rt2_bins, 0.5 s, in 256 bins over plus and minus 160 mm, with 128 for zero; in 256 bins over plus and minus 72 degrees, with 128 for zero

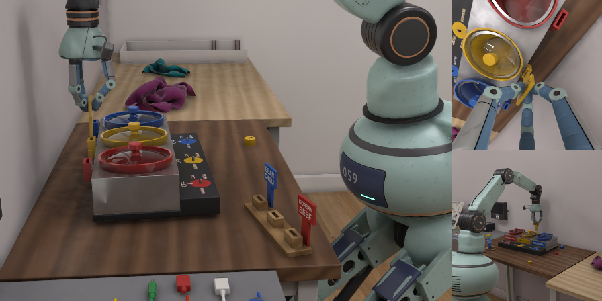R 554 -187 165, 0 0 -100, 95 -31 0, 0, tips 0 -11 146, 6 5 145, -5 4 146. Base. Camera 833 955 456, -43 -85 -32, -89 45 0

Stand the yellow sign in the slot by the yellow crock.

0 131 128 125 127 131 129 223 128 128 128 128 128 128 128 128 128 128 128 128
